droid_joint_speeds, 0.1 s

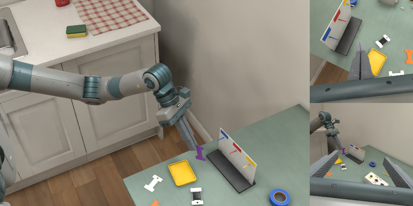R joints -1 50 49 107 -68 82 -40, 494 -516 290, 70 68 -20, 70 -71 3, 128. L joints 53 2 -43 93 -132 93 8, 662 -128 99, 24 -50 -83, -80 -59 12, 1. Torso joints 737. Camera 304 -834 1063, 23 68 -70, 93 -37 -5

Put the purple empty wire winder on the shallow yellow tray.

[0.00, 0.00, 0.00, 0.00, 0.00, 0.00, 0.00, 0.00, -0.17, -0.06, 0.18, 0.12, 0.02, 0.11, 0.58, 1.00, 0.000]
